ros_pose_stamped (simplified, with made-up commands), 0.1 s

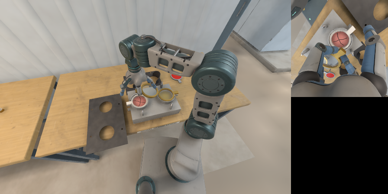R 380 262 208, 2 -4 -100, 93 36 0, 15, tips 0 -17 155, 97 0 156, 0 17 155, -98 0 156. Base. Head 7 55. Camera 11 172 684, 56 7 -82, 13 -99 0
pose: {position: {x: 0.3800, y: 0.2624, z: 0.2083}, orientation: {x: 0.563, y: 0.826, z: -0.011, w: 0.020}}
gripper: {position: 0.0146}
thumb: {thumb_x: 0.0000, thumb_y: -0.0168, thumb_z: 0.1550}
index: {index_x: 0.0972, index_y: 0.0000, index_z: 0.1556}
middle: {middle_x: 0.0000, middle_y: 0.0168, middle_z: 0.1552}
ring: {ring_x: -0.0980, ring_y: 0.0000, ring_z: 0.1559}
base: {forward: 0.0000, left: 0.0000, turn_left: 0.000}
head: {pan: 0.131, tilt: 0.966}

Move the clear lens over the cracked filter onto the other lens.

pose: {position: {x: 0.3984, y: 0.2133, z: 0.2111}, orientation: {x: 0.564, y: 0.826, z: -0.014, w: 0.017}}
gripper: {position: 0.0000}
thumb: {thumb_x: 0.0000, thumb_y: 0.0151, thumb_z: 0.1330}
index: {index_x: 0.0976, index_y: 0.0000, index_z: 0.1557}
middle: {middle_x: 0.0000, middle_y: -0.0286, middle_z: 0.1147}
ring: {ring_x: -0.0987, ring_y: 0.0000, ring_z: 0.1553}
head: {pan: 0.129, tilt: 0.965}
